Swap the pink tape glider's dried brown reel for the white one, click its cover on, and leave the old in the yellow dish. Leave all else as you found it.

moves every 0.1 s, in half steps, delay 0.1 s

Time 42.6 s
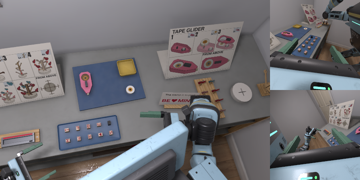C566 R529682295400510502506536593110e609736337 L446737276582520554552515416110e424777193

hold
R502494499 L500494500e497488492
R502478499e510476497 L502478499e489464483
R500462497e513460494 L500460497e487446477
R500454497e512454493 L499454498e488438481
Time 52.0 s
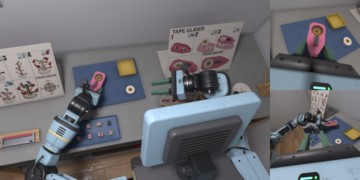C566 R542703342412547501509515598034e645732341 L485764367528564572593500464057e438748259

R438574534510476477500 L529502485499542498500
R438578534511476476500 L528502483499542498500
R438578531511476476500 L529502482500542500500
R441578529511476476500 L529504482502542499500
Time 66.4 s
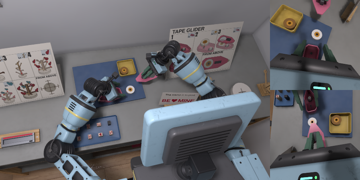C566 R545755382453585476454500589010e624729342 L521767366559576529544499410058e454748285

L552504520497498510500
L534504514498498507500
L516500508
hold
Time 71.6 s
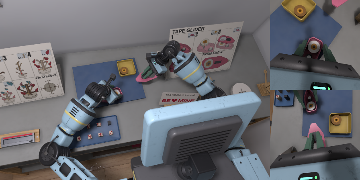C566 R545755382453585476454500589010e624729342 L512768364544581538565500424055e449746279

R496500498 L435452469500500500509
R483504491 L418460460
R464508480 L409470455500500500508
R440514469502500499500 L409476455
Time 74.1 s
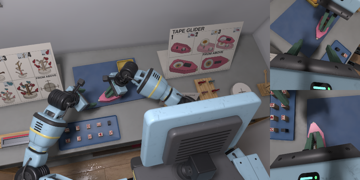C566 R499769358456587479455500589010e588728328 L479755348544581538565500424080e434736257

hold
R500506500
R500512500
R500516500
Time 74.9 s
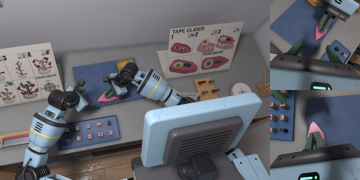C566 R499771358455587478455499589010e588729328 L479754348544581538565500424080e434736257

R500532500
R500526500
R500516500
R500508500
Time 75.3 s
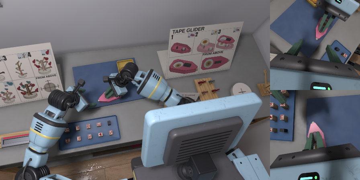C566 R499771358455587478455499589010e588729328 L479755348544581538565500424080e434736257

R500500500
R500492500
R500486500 L500500500
R500488500
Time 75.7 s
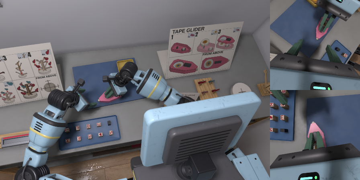C566 R499770358457587478455500589010e587728328 L479755348544581538565500424080e434736257

hold
hold
R500502500
R502506499
R502510499
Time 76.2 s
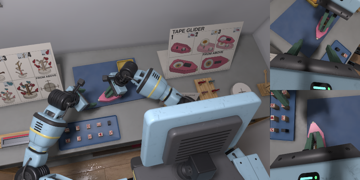C566 R499769358457587478455500589010e587728328 L479755348544581538565500424080e434736257

R501508502500500500519
hold
R500502500
hold
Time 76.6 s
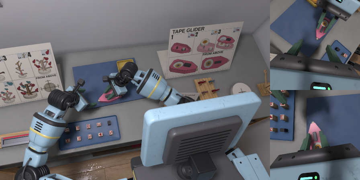C566 R499770358457587478455500589029e587728328 L479755348544581538565500424080e434736257

R500498500
R504480502500500503500
R511460507498500504511
R531444516
R551436526497500502523
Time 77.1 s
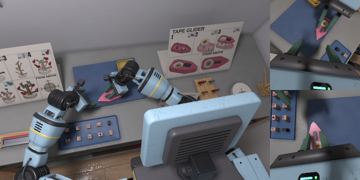C566 R500766359455587478455500589035e589727329 L479755348544581538565500424080e434736257

R568438535498498504500
R578442541498498504519
R579448539
R572450537498498501507
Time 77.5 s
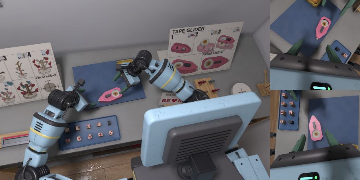C566 R514753366453585476455500589072e602724336 L479755348544581538565500424080e434736257

R556462530498498501500
R538476519
R520488510
hold
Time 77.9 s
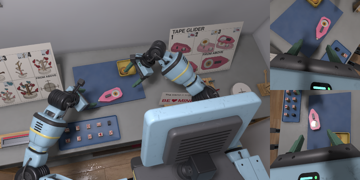C566 R526744372452584475454500589079e610721340 L479755348544581538565500424080e434736257

hold
hold
hold
hold
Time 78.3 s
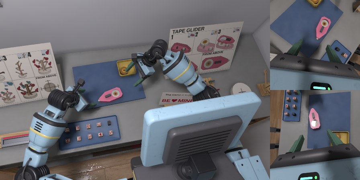C566 R527744372453584475454500589079e611721340 L479755348544581538565500424080e434736257

hold
hold
hold
hold
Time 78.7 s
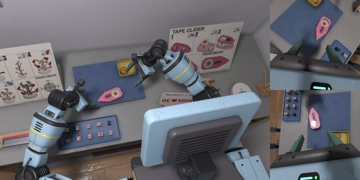C566 R527744372453585475454500589079e611720340 L479755348544581538565500424080e434736257

done
